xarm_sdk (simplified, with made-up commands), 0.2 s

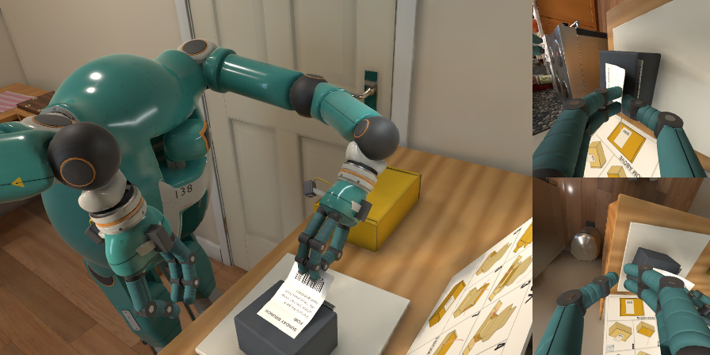R 384 -373 1068, 17 14 -97, -4 99 14, 6, tips 0 -12 146, 12 11 147, -12 11 146. L 506 -195 1008, -24 -69 -68, 22 65 -73, 0, tips 0 8 144, 12 -6 146, -12 -5 146. Base. Camera 718 -694 1503, -42 75 -51, 89 44 -9
right.set_servo_cartesian([384.5, -373.3, 1068.3, 172.1, 10.2, -178.8])
right.set_gripper_position(41)
right.move_thumb(0.0, -12.2, 145.5)
right.move_index(11.5, 11.3, 146.9)
right.move_middle(-11.5, 10.5, 146.4)
left.set_servo_cartesian([505.6, -194.5, 1008.1, -133.0, -0.1, 161.2])
left.set_gripper_position(0)
left.move_thumb(0.0, 7.5, 144.1)
left.move_index(11.5, -5.8, 145.6)
left.move_middle(-11.5, -5.2, 145.9)
base.move(0.0, 0.0, 0.0)

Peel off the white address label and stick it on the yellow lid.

right.set_servo_cartesian([384.6, -373.1, 1067.9, 172.1, 10.2, -178.8])
right.set_gripper_position(39)
right.move_thumb(0.0, -11.8, 145.9)
right.move_index(11.5, 11.3, 147.1)
right.move_middle(-11.5, 10.9, 146.5)
left.set_servo_cartesian([502.6, -204.6, 1032.4, -133.0, -0.1, 161.4])
left.move_thumb(0.0, -0.2, 140.3)
left.move_index(11.5, 0.7, 142.4)
left.move_middle(-11.5, 1.6, 142.9)
base.move(0.0, -0.1, 0.0)
